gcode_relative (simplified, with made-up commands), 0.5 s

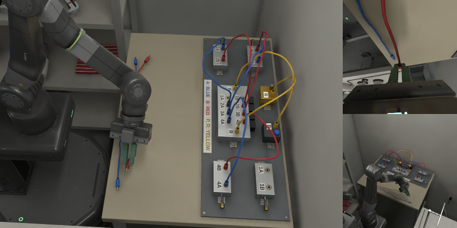R 431 -236 880, -9 -56 -82, 99 -17 0, 9. Base. Camera 584 -811 1948, -3 57 -82, 100 5 0

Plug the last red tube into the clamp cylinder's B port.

G91 G1 X63.3 Y-55.0 Z20.6 A16.7 B-3.2 C-10.5 S0.5
